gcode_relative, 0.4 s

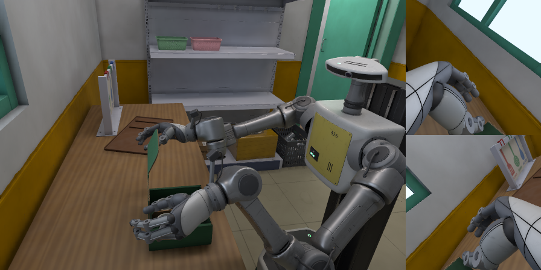R 806 -16 199, 87 35 -34, 37 -93 0, 36, tips 15 27 134, 26 79 135, 7 79 135, -11 43 72. L 814 337 198, 85 -39 -34, -42 -91 0, 36, tips 15 -27 133, 25 -79 135, 7 -79 135, -11 -44 71. Base. Camera 799 816 619, -20 -88 -43, -98 21 4

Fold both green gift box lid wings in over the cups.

T1 G91 G1 X-25.8 Y18.7 Z0.1 A-0.3 B-0.1 C4.5 S43.9
T1 M100 (thumb) -0.6 -4.2 0.2
T2 G91 G1 X-27.3 Y-17.2 Z0.7 A0.0 B0.1 C-4.3 S43.7
T2 M100 (thumb) -0.7 3.6 0.7
